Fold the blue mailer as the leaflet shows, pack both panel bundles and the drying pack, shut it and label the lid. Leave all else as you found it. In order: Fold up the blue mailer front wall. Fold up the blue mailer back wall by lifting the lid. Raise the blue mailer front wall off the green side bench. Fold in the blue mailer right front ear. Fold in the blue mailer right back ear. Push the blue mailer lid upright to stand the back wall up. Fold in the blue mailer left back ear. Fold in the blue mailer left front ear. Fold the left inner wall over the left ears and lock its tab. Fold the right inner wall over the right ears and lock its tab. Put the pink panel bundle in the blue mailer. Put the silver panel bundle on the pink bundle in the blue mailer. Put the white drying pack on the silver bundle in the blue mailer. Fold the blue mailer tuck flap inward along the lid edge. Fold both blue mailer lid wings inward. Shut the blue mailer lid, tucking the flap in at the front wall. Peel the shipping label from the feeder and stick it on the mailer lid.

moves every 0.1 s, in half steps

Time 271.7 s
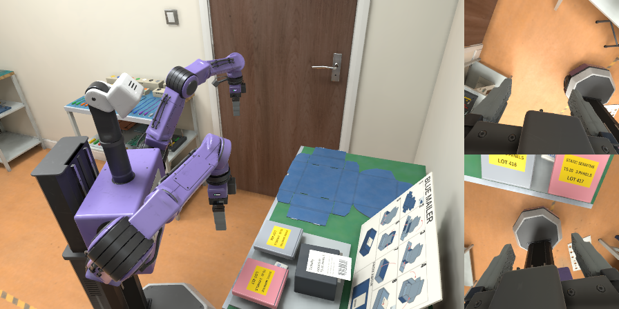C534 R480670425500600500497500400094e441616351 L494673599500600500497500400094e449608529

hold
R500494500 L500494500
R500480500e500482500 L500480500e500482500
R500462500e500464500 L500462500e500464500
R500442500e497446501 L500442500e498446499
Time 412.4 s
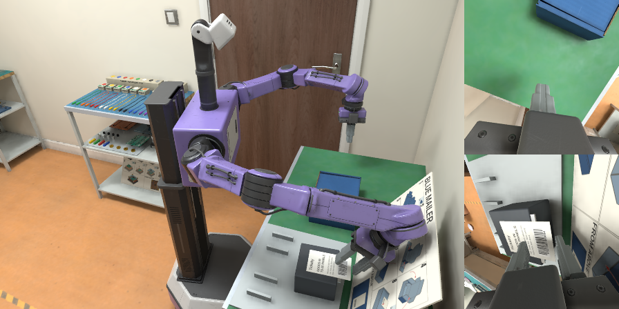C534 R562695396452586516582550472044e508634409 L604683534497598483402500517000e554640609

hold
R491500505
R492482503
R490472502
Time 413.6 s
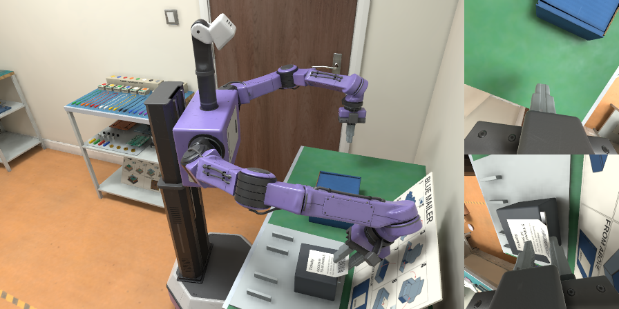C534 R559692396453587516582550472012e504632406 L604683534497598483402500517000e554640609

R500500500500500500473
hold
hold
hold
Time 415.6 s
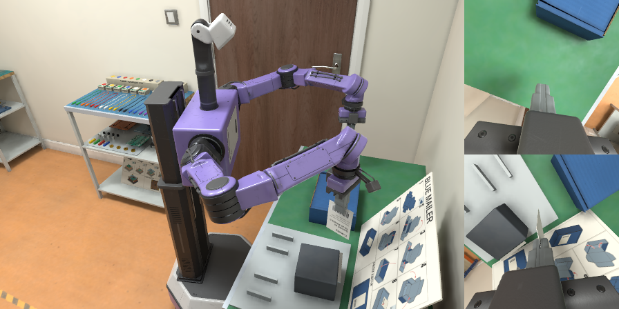C534 R565672426506600500569496572000e485631397 L604683534497598483402500517000e554640609

R516498580484422461500
R516498580481422462500
R516498581480424463500
R514498580473426464500
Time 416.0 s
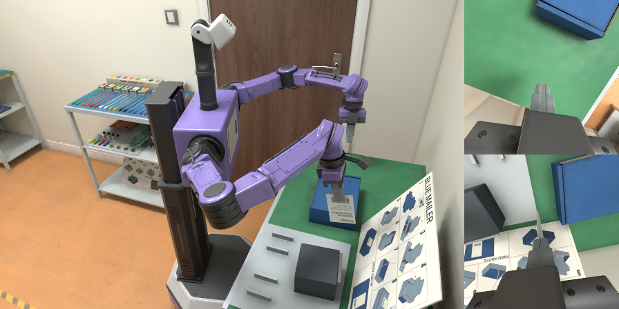C534 R568671438526597497534494594000e484634396 L604683534497598483402500517000e554640609

R516498581468428466500
R515500579461428465500
R516500580458430468500
R515498579456430467500
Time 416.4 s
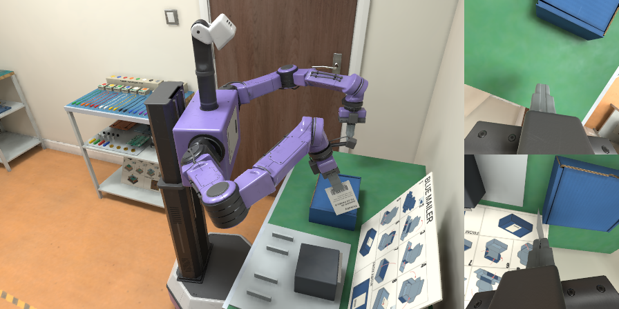C534 R570671450544589491499511599000e486635397 L604683534497598483402500517000e554640609

R514498580455432469500e531504509
R514498580453434468500
R516498581451436469500
R516498581445440471500
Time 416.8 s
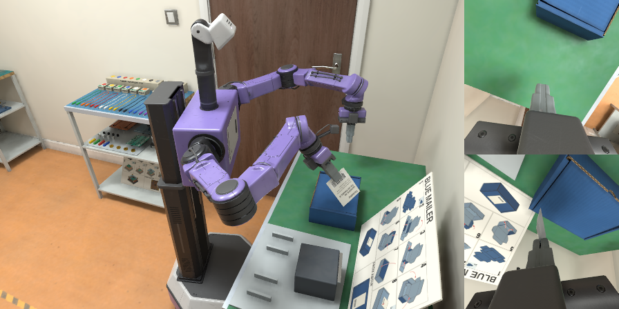C534 R572671462561578488470537588000e491635399 L604683534497598483402500517000e554640609

R516498581438444472500
R516498580435446473500
R516500580434448472500
R516498580433450473500e573488552
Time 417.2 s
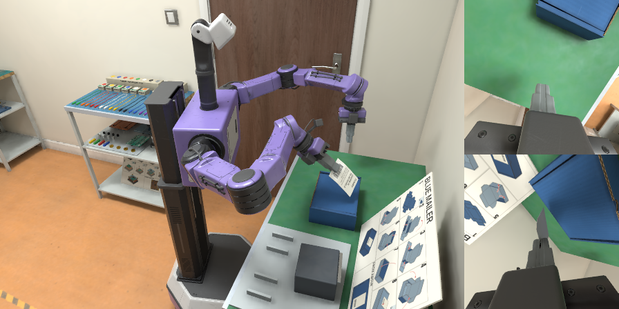C534 R575671474575564484456567560000e500632404 L604683534497598483402500517000e554640609

R515502583433452473500
R516514593436456475500
R517532605444462479500e593494591
R520548613452470481500e601502608
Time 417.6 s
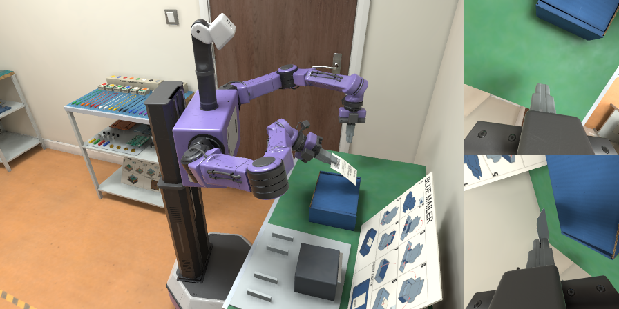C534 R578673487586548483456586524000e513630414 L604683534497599483402500517000e554640609

R520556613459478484500e597508615
R514546585472486488500e571512591
hold
R502512523495496497500
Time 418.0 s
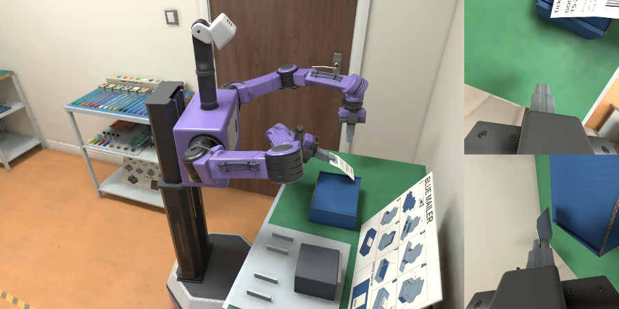C534 R580680500590541483460591508000e525631429 L604683534497598483402500517000e554640609

hold
hold
hold
R500500500
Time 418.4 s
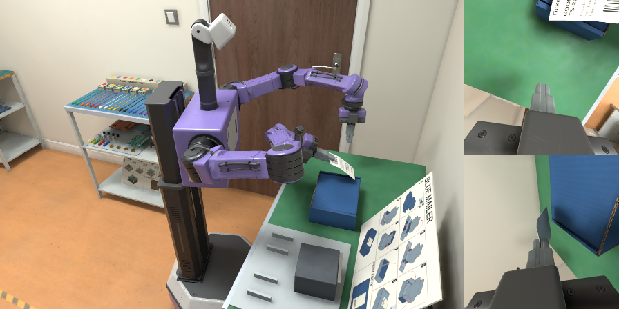C534 R580680500590541484460591507000e525631430 L604683534497598483402500517000e554640609

hold
B500500495
B500500481
R499500497 B500500461
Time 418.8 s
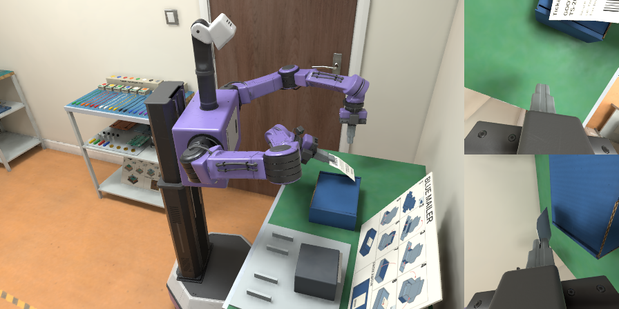C534 R579680497589541481460591508000e524631429 L604683530496598483402500520000e555640607

L500500496 B500500445
L499500493 B500500439
B500500445
B500500460
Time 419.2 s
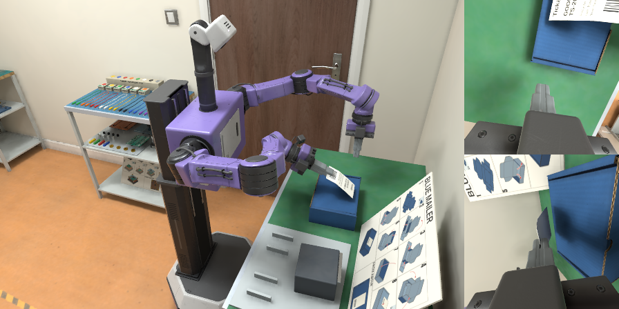C534 R572680477585541467462591515000e507631419 L603683506494599484407500535000e567640590

B500500480
hold
R503500504 L502500505
R501500503
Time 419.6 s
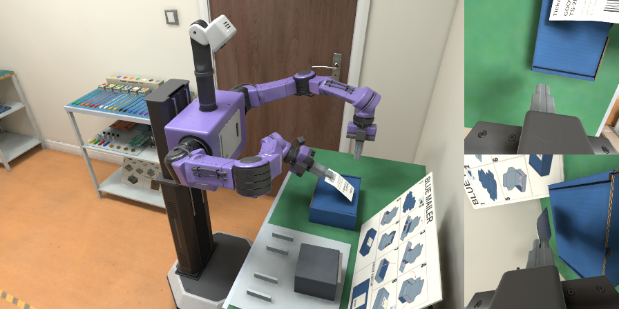C534 R571680476585541466462591515000e503631418 L602683504493598484407500537000e569640587

hold
hold
R502512501 L486508466505500498500
R504526502500498500500 L472516435509500495500
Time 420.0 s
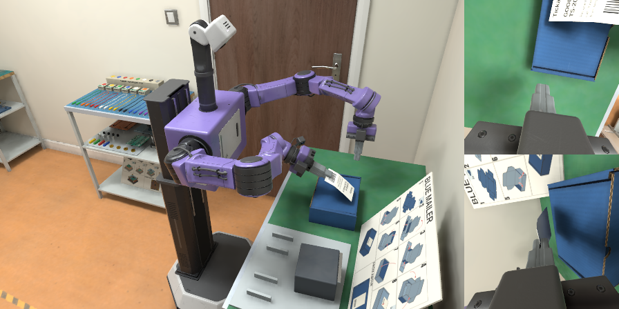C534 R572681476585541466462591515000e504631418 L602684502493599485407500537000e569640587

R501538503 L458524404513500495500e501494407
R497542501 L452528389514500494500e497496394
R489544504 L450530384514498494500e491498379
R486542506 L449530386515498492500e482498375
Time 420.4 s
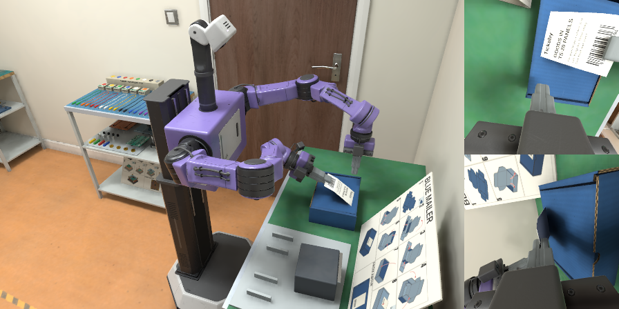C534 R571687476585541466462591515000e505634419 L595688486496600492407499537000e569639572

R483542507 L449528386515500492500e472500368
R483542507 L451528391514500494500e465506373
R484542505 L463532417
R487542505e512526508 L477536451
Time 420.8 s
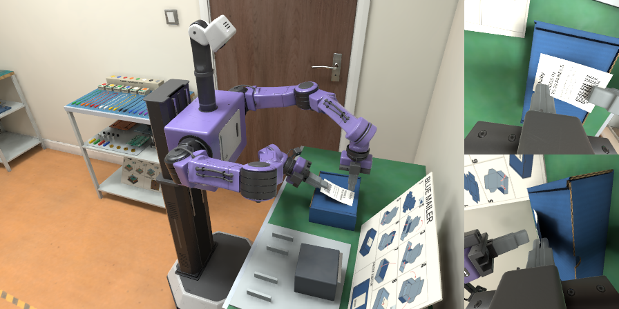C534 R569693477585541466462591515000e507637420 L588692471499600500407499537000e564639553

R491532505 L489538481
L496540496501500498500
L497540501
L498538499
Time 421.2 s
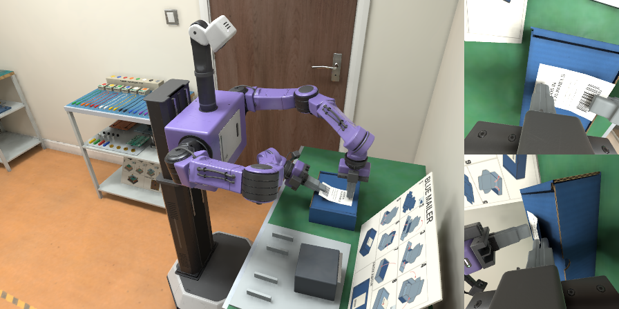C534 R568696477585541466462591515000e508639421 L587698470500600500407500537000e564642550

L497528501
hold
hold
hold
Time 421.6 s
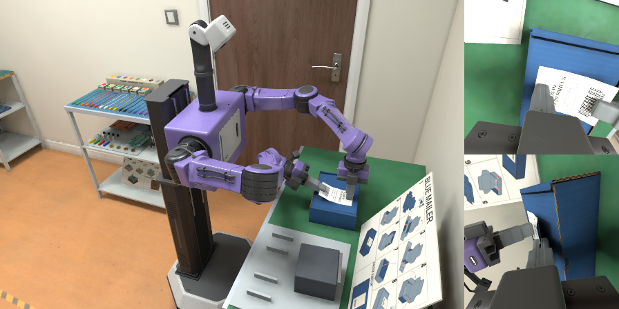C534 R568696477585541466462591515000e508640421 L587700470500600500407500537000e564643550

hold
R500500500500500500514
hold
hold
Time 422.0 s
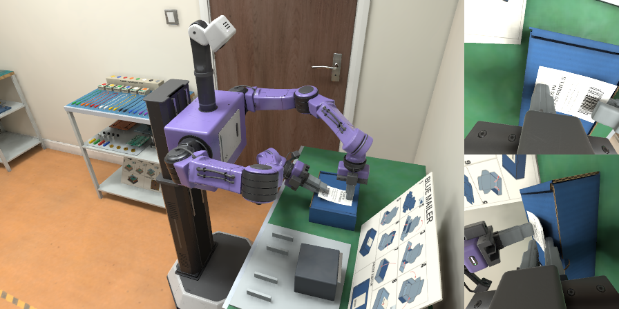C534 R568696477585541467463591516014e508640420 L587700470501600500407501537000e564643550

hold
R491496505
R471488513
R449480522e505496507 L496502503
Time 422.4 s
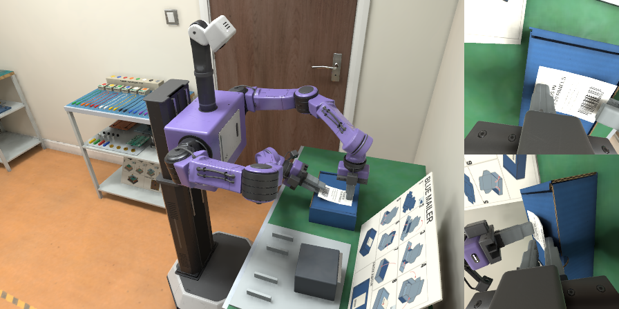C534 R566696478585541467463591516014e508639421 L587700470501600500407501537000e564643550

R436476526e507496508 L488490505
R437474514505502507500e495492497 L474484512
R454468489513502518500e464482464 L458484517
R471464463523504529500e432478431 L455494518
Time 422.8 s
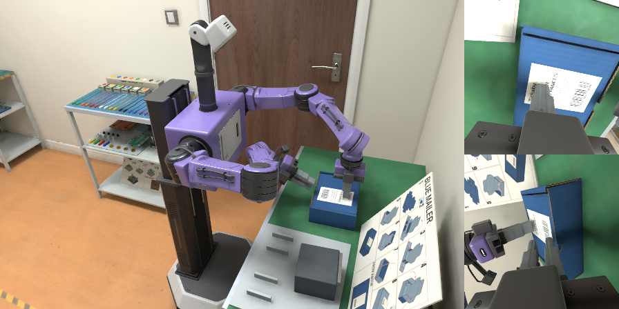C534 R557692480583545467459589519014e508638420 L584698471500600500407500537000e564641552

R482462446530504535500e408484410 L467514513
R486460437535504537500e393490409 L483524507
R486460433537506538500e387498413 L495522502
R483458427538506537500 L495504502
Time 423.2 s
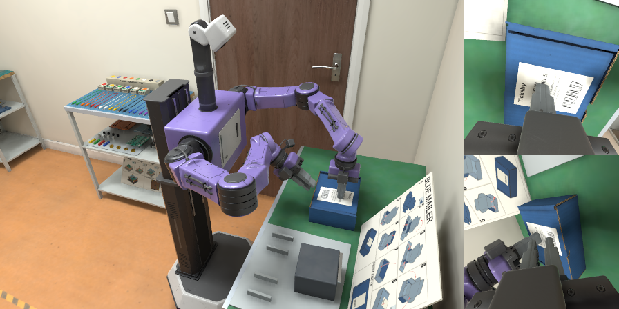C534 R555686471571566475443575534014e493636407 L581700472500600500407500537000e565641555

R476458417539508533500 L488488505
R469458404543508530500 L474482512
R463456395544510528500 L458482517
R460456391545512527500 L455494518e506494523
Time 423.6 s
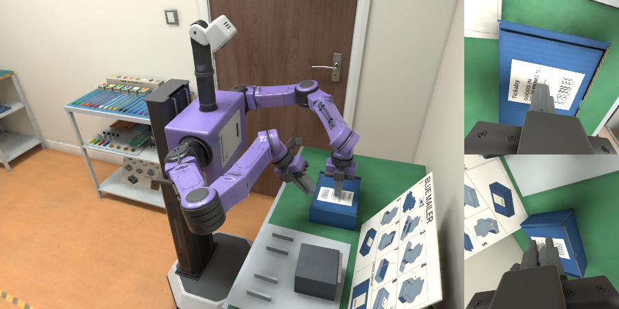C534 R551680456558580488434555551014e472638396 L577698474500600500407500537000e566639556

R459454388545512527500 L467516513
R467464405538510523500 L483526507
R478476436
L495506502
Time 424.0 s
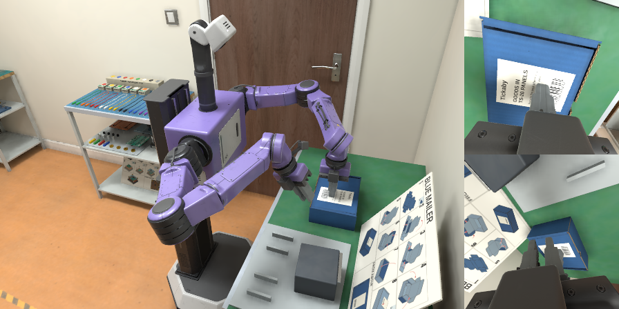C534 R546674443549587501432537563014e454641392 L574700475500600500407500537000e566640558

R495494488504502504500 L488488505
L474480512
L460480518
L457494519
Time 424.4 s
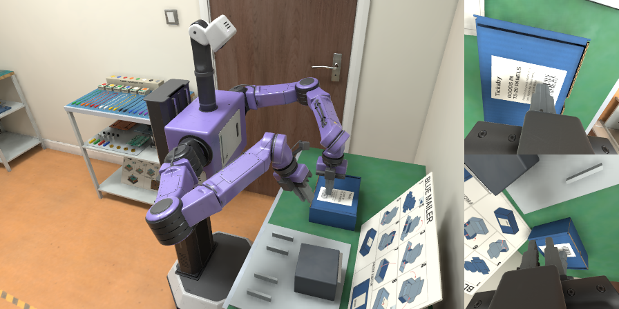C534 R545674442548588502432536564014e453641392 L570698477500600500407500537000e566638560

L467516513e505508513
L483526507e505516509
L495524502
hold
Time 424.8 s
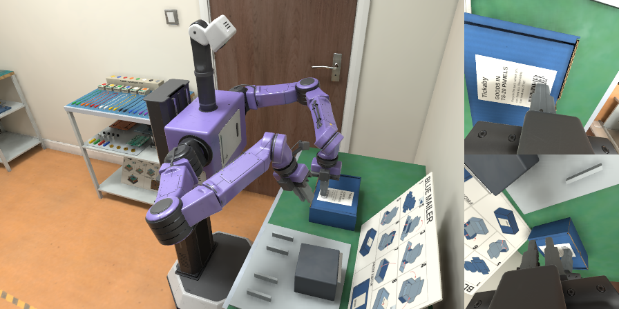C534 R545674442548588501432536564014e453641392 L567700478500600500407500537000e567639561

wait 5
R503502499
hold
hold
R503502499
hold
hold
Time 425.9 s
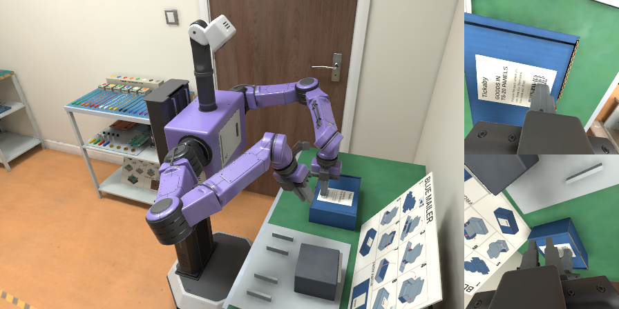C534 R545674442548588501432536564014e453641392 L567701478500600500407500537000e567639561

R501500498500500500540 L501468503499500502540
R501500498500500500540 L502432510499498502540
R501500498500500500532 L509408536500492500540e497448538
L512404566500486500520e498446566
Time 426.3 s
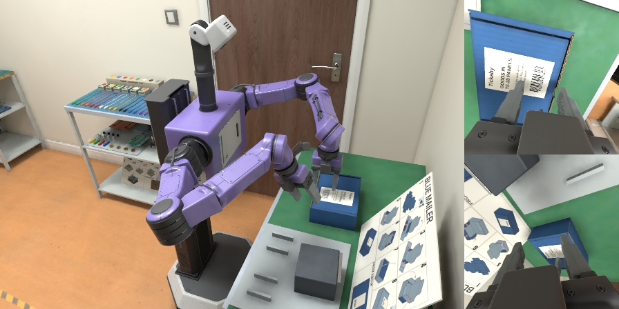C534 R546674442548588502432536564060e453641392 L568692480500600500406500535060e567635563

L517420597500480500500e500454594
L523434616500478500500e499462611
L526444624502476501500e492468619
L526448627502474501500e487474621
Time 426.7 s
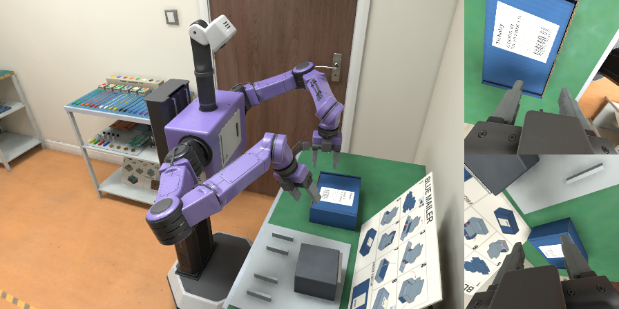C534 R546674442548588501432536564060e453641392 L571682496500600499403501524060e566628578

R500500500 L526450629502474501500e480480622
L524452623502476501500
L518466594502482501500
L512480557
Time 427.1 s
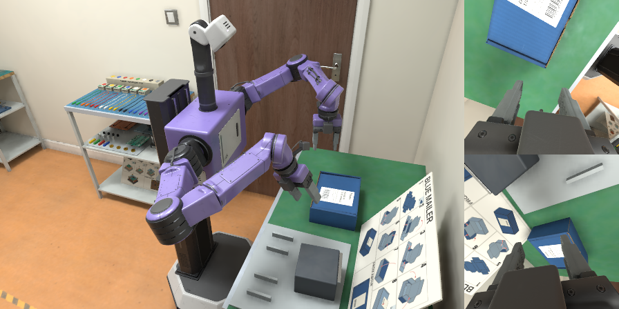C534 R546674442548588501432536564060e453641392 L574675513500600499401500513060e563626595

L505492525
hold
hold
hold
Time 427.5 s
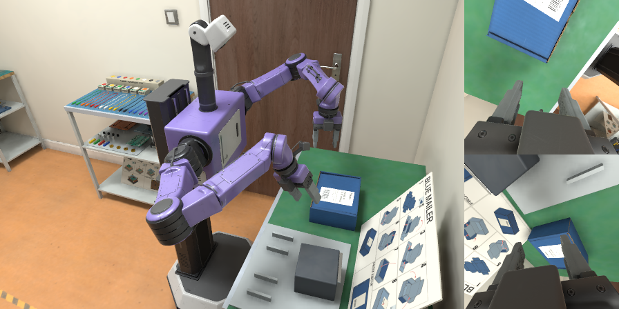C534 R546674442548588501432536564060e453641392 L575674515500600500401500512060e562625598

hold
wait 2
R499500502
hold
hold
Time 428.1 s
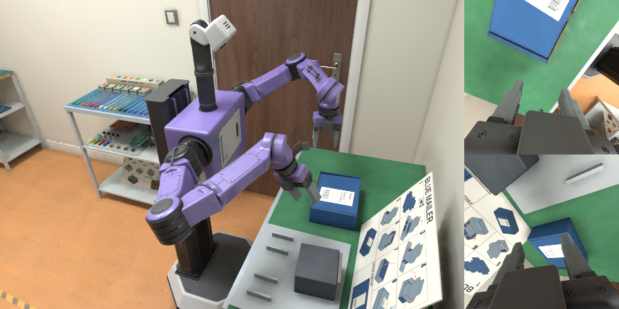C534 R546674442548588501432536564060e453641392 L575674515500600500401500512060e562625598

hold
hold
hold
hold
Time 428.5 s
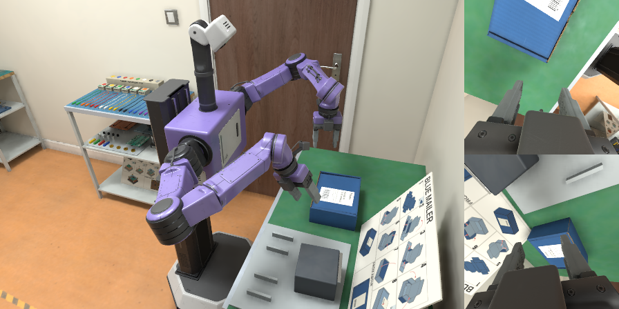C534 R546674442548588501432536564060e453641392 L575674515500600500401500512060e562625598

hold
hold
hold
hold
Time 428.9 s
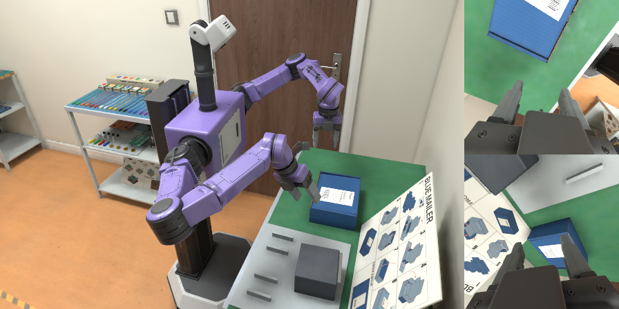C534 R546674442548588501432536564060e453641392 L575674515500600500401500512060e562625598

done
